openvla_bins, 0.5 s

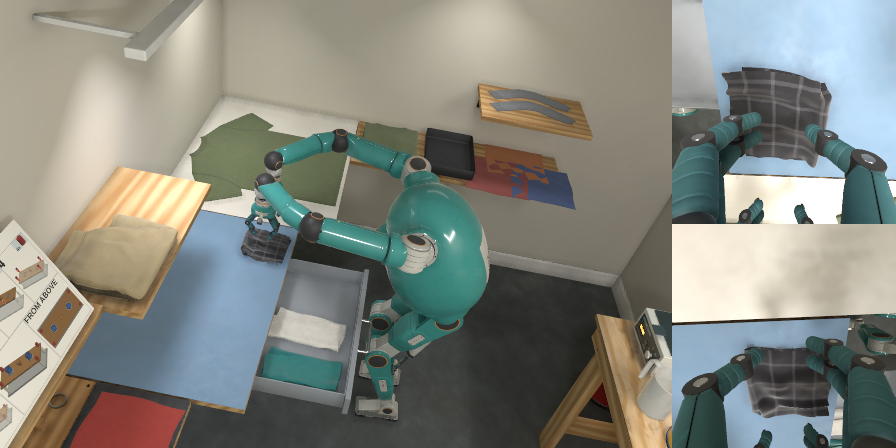R -257 -55 2288, -12 76 64, 98 17 -2, 47, tips 0 -32 145, 12 32 146, -12 33 146. L -277 34 2177, -13 76 64, -98 -19 3, 48, tips 0 32 145, 12 -33 146, -12 -32 146. Base. Camera 2351, 13 -75 -64

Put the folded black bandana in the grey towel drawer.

107 159 120 128 128 128 101 128 127 128 128 128 128 128 128 128 110 149 131 128 128 128 101 128 128 128 128 129 128 128 128 128 128 128 128
